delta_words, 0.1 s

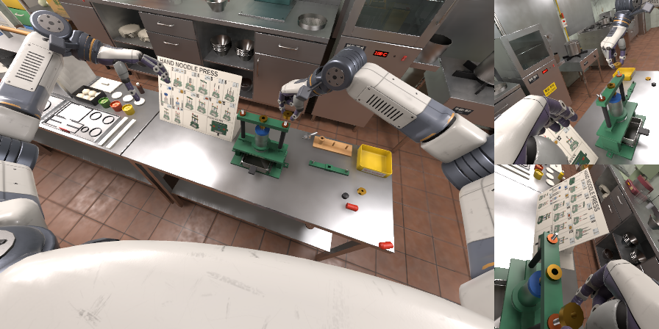R 134 436 470, 0 100 0, -64 0 77, 15, tips 16 26 124, 16 66 125, 7 45 63, -10 43 56, -22 42 51. L -290 361 500, 39 90 -21, -84 26 -47, 90, tips 15 6 124, 20 -99 125, 4 -99 125, -12 -99 121, -28 -99 105. Base. Head 9 58. Camera 1504, 0 85 53, 100 0 0

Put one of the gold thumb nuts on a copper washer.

R down 5 away 1 tipaway 0 close 14t501511498i501490498m500500500r500500500l500500500 L right 0 open 1t500500500i500499500m500501500l500501500 B500500500 E500500
